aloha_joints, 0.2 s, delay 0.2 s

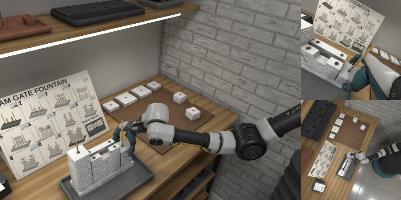R joints 38 5 64 -17 -67 55, 649 -325 901, 19 15 -97, 63 -78 0, 69, tips 16 4 125, 23 88 126, 6 88 125, -10 42 58, -22 41 52. Torso joints 390. Base. Camera 631 341 1575, -9 -82 -56, -100 7 6
[0.664, 0.084, 1.115, -0.298, -1.178, 0.968, 0.72, 0.016, 0.004, 0.125, 0.023, 0.088, 0.126, 0.006, 0.088, 0.125, -0.010, 0.042, 0.058, -0.022, 0.041, 0.052, 0.390, 0.000, 0.000, 0.000]

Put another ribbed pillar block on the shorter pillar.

[0.623, 0.111, 1.209, -0.263, -1.225, 0.945, 0.66, 0.015, 0.011, 0.125, 0.023, 0.087, 0.126, 0.006, 0.085, 0.125, -0.010, 0.040, 0.066, -0.021, 0.039, 0.058, 0.390, 0.000, 0.000, 0.000]
